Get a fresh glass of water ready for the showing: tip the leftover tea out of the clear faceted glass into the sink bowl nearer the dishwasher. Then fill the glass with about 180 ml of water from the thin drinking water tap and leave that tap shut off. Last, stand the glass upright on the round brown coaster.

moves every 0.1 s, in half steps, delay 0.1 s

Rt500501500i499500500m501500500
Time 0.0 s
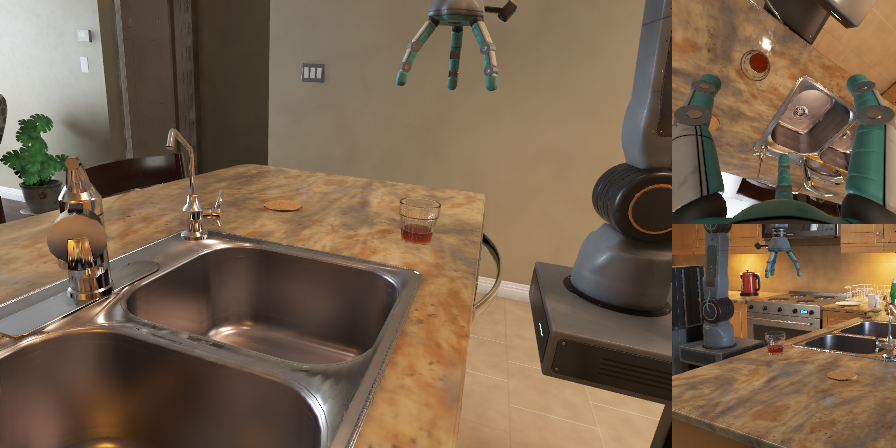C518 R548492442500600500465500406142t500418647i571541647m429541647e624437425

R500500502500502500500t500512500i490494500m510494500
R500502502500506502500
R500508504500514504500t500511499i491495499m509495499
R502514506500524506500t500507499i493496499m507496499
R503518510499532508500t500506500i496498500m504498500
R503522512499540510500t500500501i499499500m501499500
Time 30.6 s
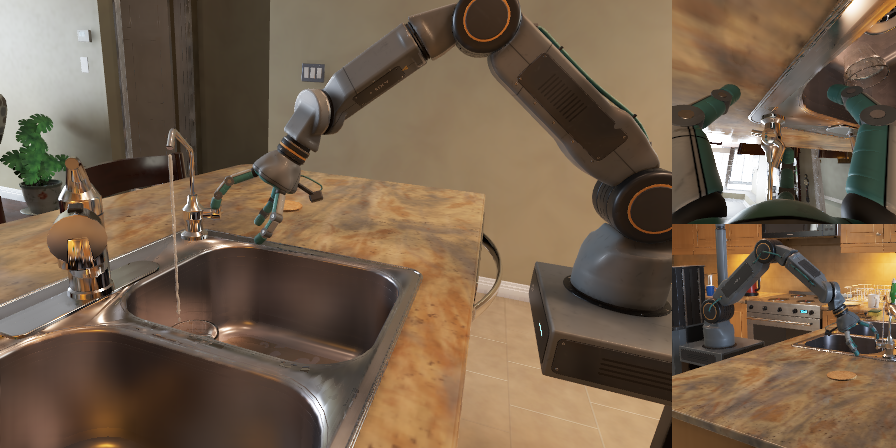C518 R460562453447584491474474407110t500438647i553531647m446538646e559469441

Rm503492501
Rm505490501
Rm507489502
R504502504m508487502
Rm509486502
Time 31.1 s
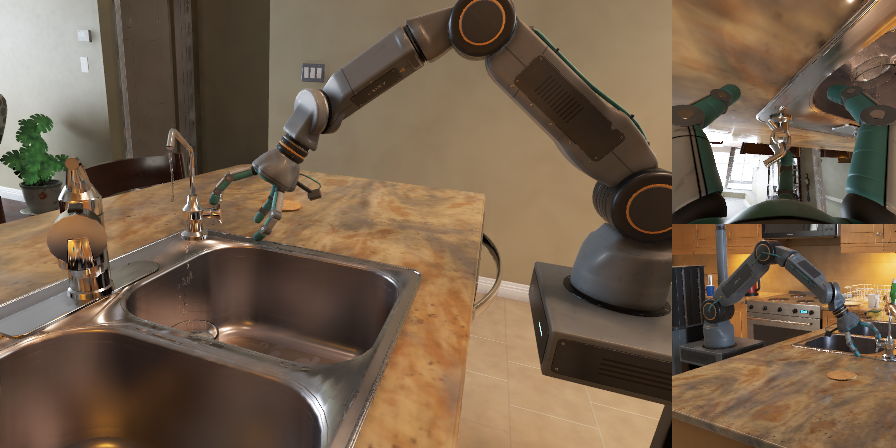C518 R459562456447584491474473407112t500439647i553531647m442538645e558470443

Rm510485502
Rm512485502
Rm513486501
Rm515486501
Rm516486501
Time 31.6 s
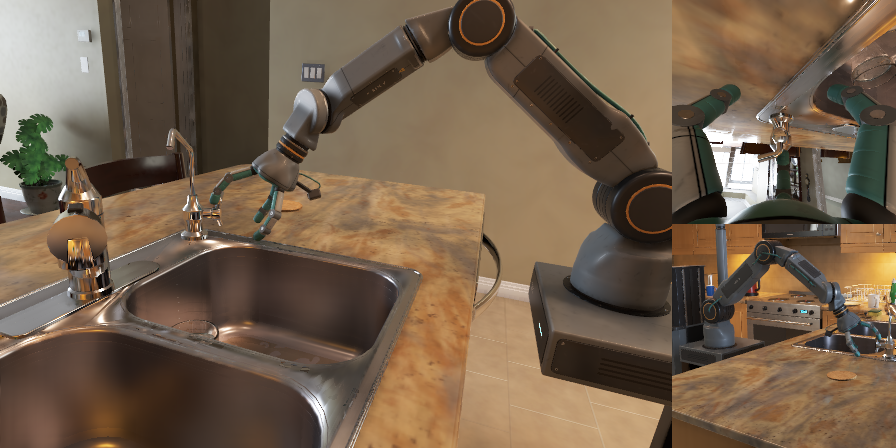C518 R459562456447584491474474407111t500439647i553531647m441533646e558470443

Rm517486501
Rm517486501
R514500497m518486501
R521496488m519486501
R536490471498504498500m520485501
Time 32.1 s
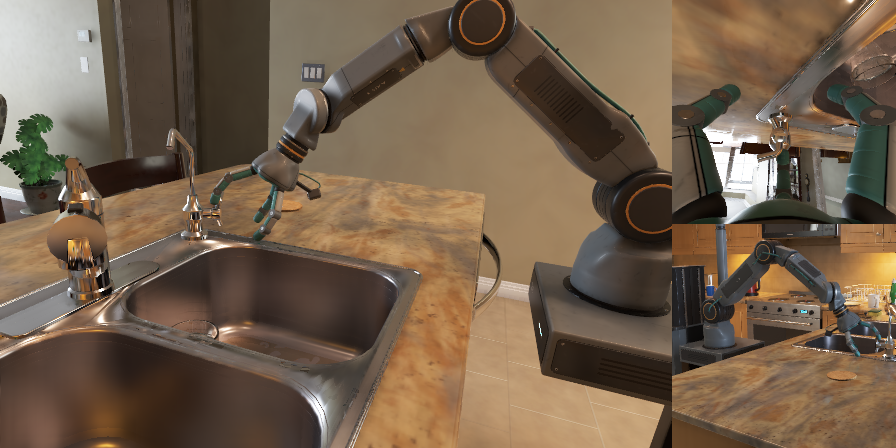C518 R460562455447584491474474407109t500438647i553531647m444532646e559470443

R545480457496510498500m513488500
R542478441490520497500m497503500
R529478436486532497500m489510500
R519482436484540495500m487511500
R513484437482544495500m491508500
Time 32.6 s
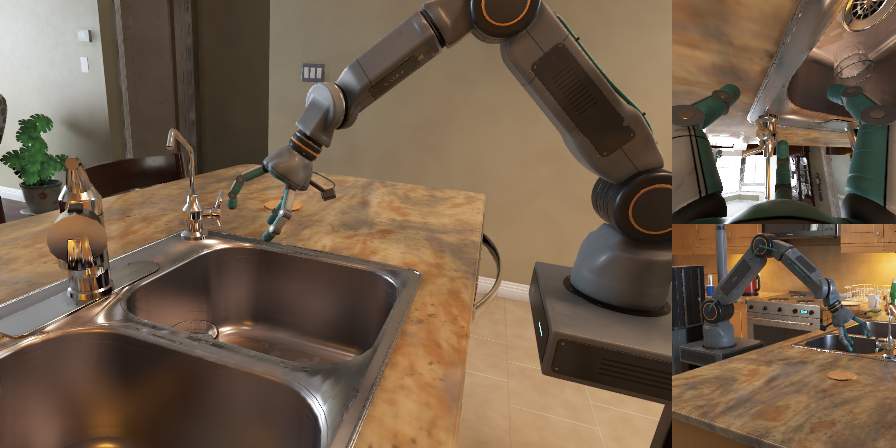C518 R467559446448585493462469413101t500438647i553531647m453525647e564464438

R511484437482544495500
R511484437482544495500
R511484437482544495500
R511484437482546495500
R509486437480546495500
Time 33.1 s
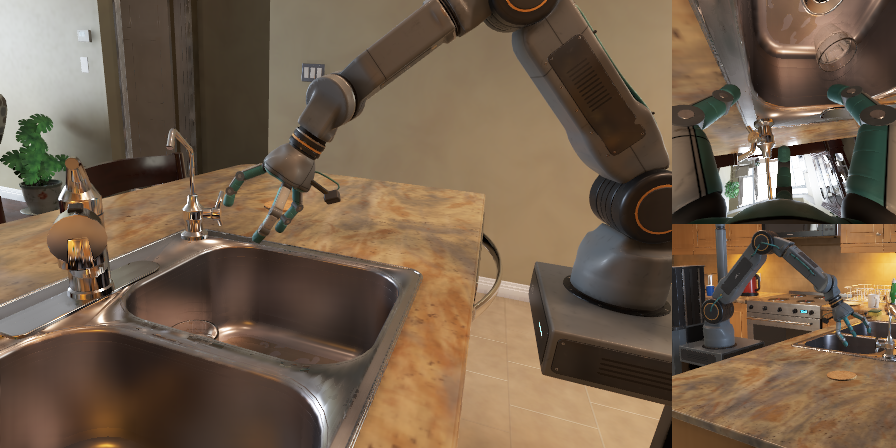C518 R469556433449586498437461432107t500438646i553531647m447531647e566460430

R505488437480546495500
R500496438480546497500
R494504438482546497500
R486516439482546495500
R476526442482546495500
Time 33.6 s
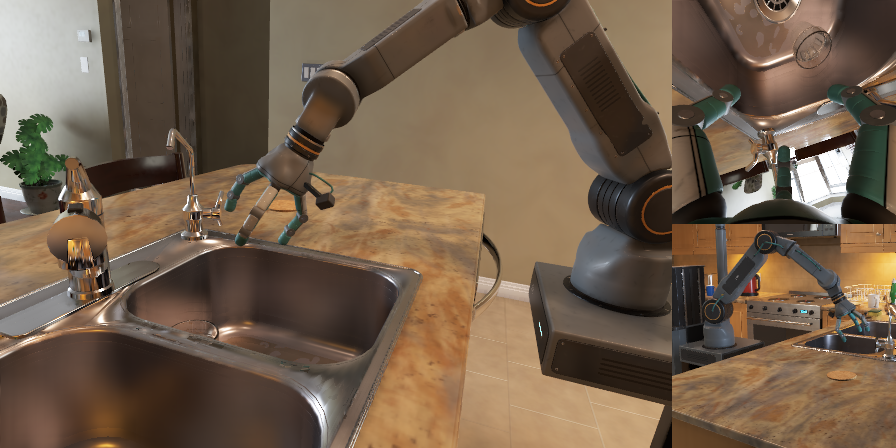C518 R469556421452587502419456461107t500438646i553531647m447531647e567459422

R468538442482546497500
R460548441482546497500
R456554441482546497500
R454556443484546497500
R456552447484542499500
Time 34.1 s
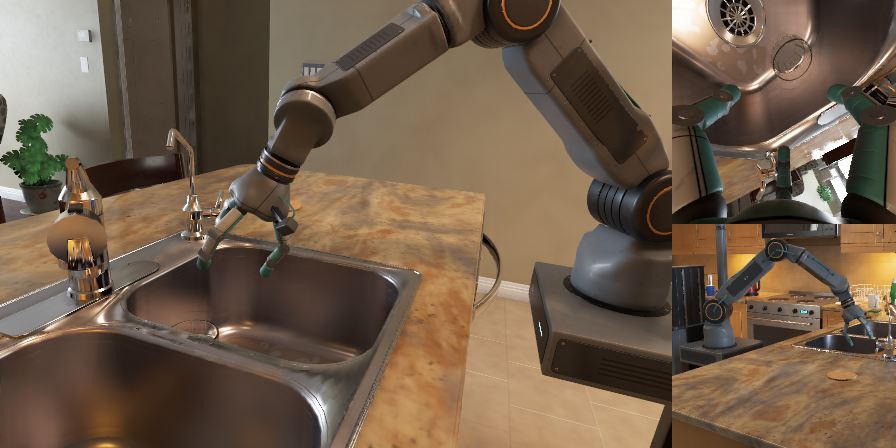C518 R462565409456589506410456494107t500438646i553531647m447531647e558468415

R460546453486538499500
R469534464488530499500
R480522475492520501500
R489512487496512500500
hold
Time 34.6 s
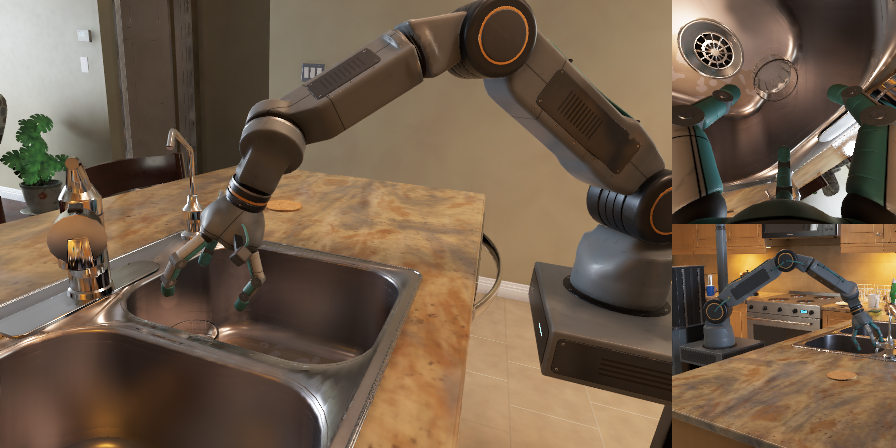C518 R455573401459591509411458517107t500438646i553531647m447531647e550479409

hold
hold
hold
hold
hold
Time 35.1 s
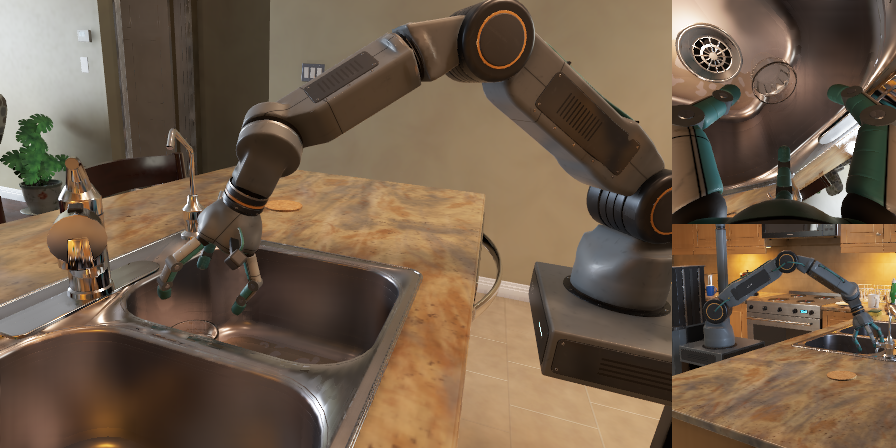C518 R454573400459591509411458519107t500438646i553531647m447531647e549481408

hold
hold
R498508504
R496520504
R490546505
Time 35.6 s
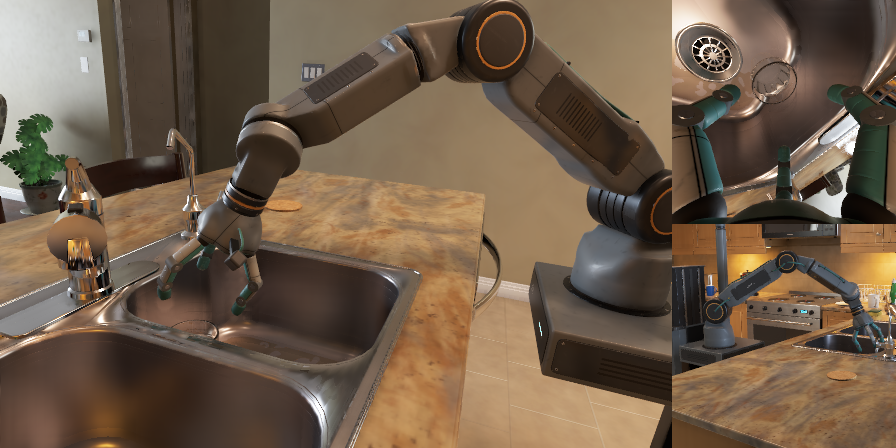C518 R454574400459591509411458519107t500438646i553531647m447531647e549481408

R486568505
R482586505
R482594505
R484590505
R486578505
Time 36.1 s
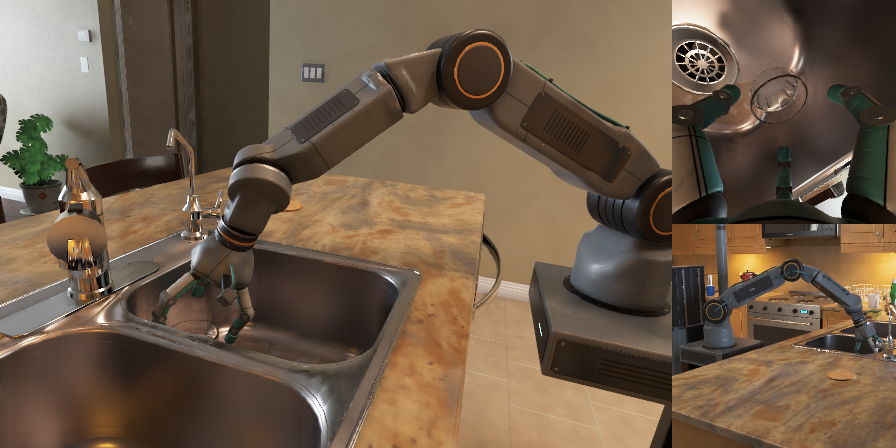C518 R451589401459591509411458519107t500438646i553531647m447531647e544490408

R488558505
R492542503
R496524502
hold
hold
